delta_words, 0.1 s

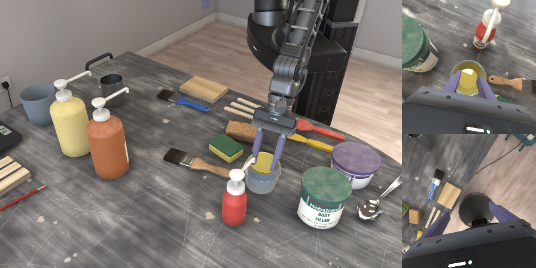R 8 440 1356, 0 100 0, -14 0 99, 110. L 171 675 721, -20 90 -39, -89 0 46, 45. Camera 1502, 0 62 78, 100 0 0

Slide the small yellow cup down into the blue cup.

R right 0 tipaway 0 L left 1 down 3 near 1 open 6
